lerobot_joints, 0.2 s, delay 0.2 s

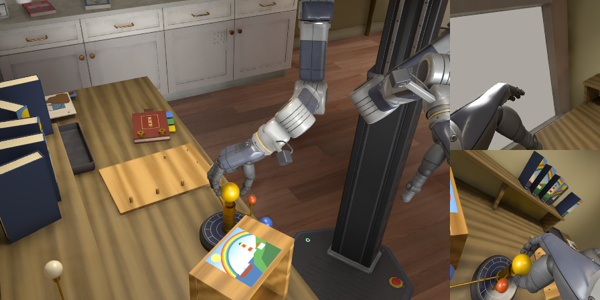R joints -35 16 17 90 -46 -88 67, 498 -185 156, 8 -10 -99, 59 -80 13, 41, tips 15 17 124, 24 73 125, 6 74 125, -10 43 56, -22 42 51. L joints -51 50 60 108 -48 -64 24, 582 243 388, 52 -5 -85, -58 -76 -31, 96, tips 15 12 123, 21 -106 124, 4 -106 125, -13 -107 122, -28 -104 102. Torso joints 684. Base. Camera 1171 270 847, -67 -47 -58, -58 82 1
{"right_j1.pos": -35.3, "right_j2.pos": 16.1, "right_j3.pos": 16.8, "right_j4.pos": 89.6, "right_j5.pos": -46.2, "right_j6.pos": -88.3, "right_j7.pos": 66.7, "right_grip.pos": 43, "right_thumb_x.pos": 14.9, "right_thumb_y.pos": 17.4, "right_thumb_z.pos": 124.5, "right_index_x.pos": 24.3, "right_index_y.pos": 73.3, "right_index_z.pos": 125.5, "right_middle_x.pos": 6.3, "right_middle_y.pos": 74.1, "right_middle_z.pos": 125.5, "right_ring_x.pos": -10.0, "right_ring_y.pos": 43.3, "right_ring_z.pos": 55.8, "right_little_x.pos": -21.8, "right_little_y.pos": 41.5, "right_little_z.pos": 51.2, "left_j1.pos": -50.6, "left_j2.pos": 49.9, "left_j3.pos": 59.7, "left_j4.pos": 108.3, "left_j5.pos": -47.7, "left_j6.pos": -64.3, "left_j7.pos": 23.6, "left_grip.pos": 100, "left_thumb_x.pos": 15.0, "left_thumb_y.pos": 12.0, "left_thumb_z.pos": 123.1, "left_index_x.pos": 21.1, "left_index_y.pos": -105.7, "left_index_z.pos": 124.2, "left_middle_x.pos": 4.0, "left_middle_y.pos": -106.2, "left_middle_z.pos": 125.3, "left_ring_x.pos": -12.5, "left_ring_y.pos": -106.9, "left_ring_z.pos": 121.5, "left_little_x.pos": -28.1, "left_little_y.pos": -104.4, "left_little_z.pos": 102.2, "t1.pos": 683.9, "forward.pos": 0.0, "left.pos": 0.0, "turn_left.pos": 0.0}

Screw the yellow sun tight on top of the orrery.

{"right_j1.pos": -28.7, "right_j2.pos": 5.0, "right_j3.pos": 17.9, "right_j4.pos": 101.7, "right_j5.pos": -24.1, "right_j6.pos": -68.3, "right_j7.pos": 31.7, "right_grip.pos": 53, "right_thumb_x.pos": 15.5, "right_thumb_y.pos": 12.7, "right_thumb_z.pos": 124.5, "right_index_x.pos": 24.5, "right_index_y.pos": 78.4, "right_index_z.pos": 125.5, "right_middle_x.pos": 6.3, "right_middle_y.pos": 78.7, "right_middle_z.pos": 125.5, "right_ring_x.pos": -10.0, "right_ring_y.pos": 41.8, "right_ring_z.pos": 59.3, "right_little_x.pos": -21.3, "right_little_y.pos": 40.0, "right_little_z.pos": 54.7, "left_j1.pos": -50.5, "left_j2.pos": 49.9, "left_j3.pos": 59.7, "left_j4.pos": 108.3, "left_j5.pos": -47.6, "left_j6.pos": -64.3, "left_j7.pos": 23.5, "left_grip.pos": 100, "left_thumb_x.pos": 15.0, "left_thumb_y.pos": 12.0, "left_thumb_z.pos": 123.1, "left_index_x.pos": 21.1, "left_index_y.pos": -105.7, "left_index_z.pos": 124.2, "left_middle_x.pos": 4.0, "left_middle_y.pos": -106.2, "left_middle_z.pos": 125.3, "left_ring_x.pos": -12.6, "left_ring_y.pos": -106.9, "left_ring_z.pos": 121.5, "left_little_x.pos": -28.2, "left_little_y.pos": -104.4, "left_little_z.pos": 102.2, "t1.pos": 683.8, "forward.pos": -0.1, "left.pos": 0.1, "turn_left.pos": 0.0}
